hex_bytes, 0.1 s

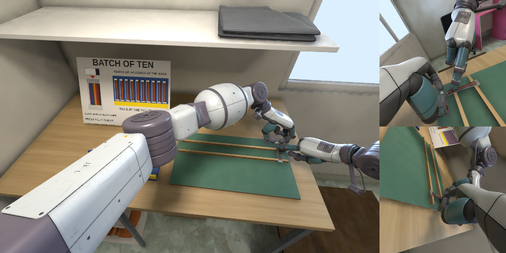R 439 604 425, 12 91 40, -77 -17 62, 0, tips 45 96 117, 40 137 150, 8 50 80. L 374 611 500, 10 97 -21, -99 12 6, 3, tips 24 -41 133, 27 -74 136, 9 -56 78. Base. Head 0 46. Camera 631, 0 72 70, 100 0 0

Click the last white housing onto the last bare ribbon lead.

80E7F181B800800800FFF800800800800800800800800800800800800800800800FFF800800800800800800800800800800800800800800
